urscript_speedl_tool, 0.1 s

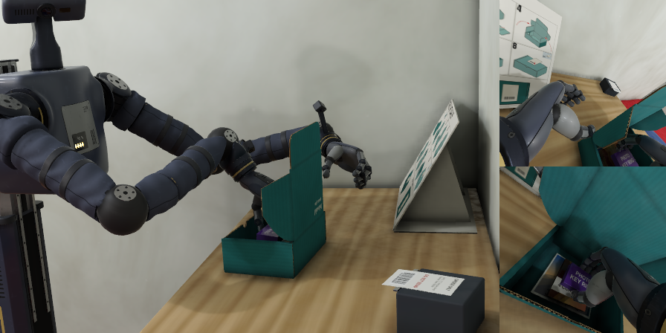R 29 447 1415, 1 100 -1, 93 -1 -38, 44, tips 15 15 124, 20 73 125, 4 74 125, -13 74 122, -27 69 109. L 194 360 1533, -36 38 -86, -92 0 38, 56, tips 15 -11 124, 21 -82 125, 4 -82 125, -13 -83 121, -28 -85 109. Base. Camera 510, -1 21 98, 100 6 0

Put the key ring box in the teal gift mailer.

speedl(in_tool([0.001, 0.002, 0.056, 0.00, 0.00, 0.00]), a=5) # right
rq_move(178) # right
set_thumb([0.000, 0.000, 0.000]) # right
set_index([0.000, 0.000, 0.000]) # right
set_middle([0.000, 0.000, 0.000]) # right
set_ring([0.000, 0.000, 0.000]) # right
set_little([0.000, 0.000, 0.000]) # right
speedl(in_tool([0.000, 0.000, 0.000, 0.00, 0.00, 0.00]), a=5) # left
rq_move(107) # left
set_thumb([0.000, 0.000, 0.000]) # left
set_index([0.000, 0.000, 0.000]) # left
set_middle([0.000, 0.000, 0.000]) # left
set_ring([0.000, 0.000, 0.000]) # left
set_little([0.000, 0.000, 0.000]) # left
set_base([0.000, 0.000, 0.00])
